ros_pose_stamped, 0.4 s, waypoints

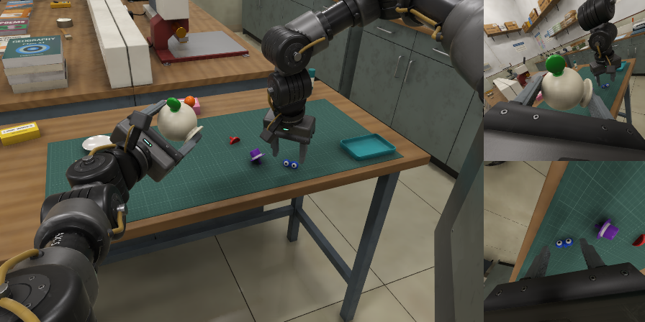R 413 -536 50, -1 -26 -97, 100 -3 0, 58. L 576 -300 214, -4 -100 2, -82 2 -57, 80. Camera 227 229 552, 31 -77 -56, -92 -39 2
right_pose: {position: {x: 0.4134, y: -0.5355, z: 0.0504}, orientation: {x: 0.710, y: 0.692, z: -0.095, w: 0.091}}
right_gripper: {position: 0.0580}
left_pose: {position: {x: 0.5755, y: -0.3005, z: 0.2144}, orientation: {x: 0.314, y: -0.627, z: 0.625, w: 0.344}}
left_gripper: {position: 0.0798}

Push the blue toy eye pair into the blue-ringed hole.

right_pose: {position: {x: 0.4111, y: -0.5467, z: 0.0158}, orientation: {x: 0.710, y: 0.692, z: -0.095, w: 0.091}}
left_pose: {position: {x: 0.5755, y: -0.3003, z: 0.2147}, orientation: {x: 0.313, y: -0.627, z: 0.625, w: 0.344}}
left_gripper: {position: 0.0701}
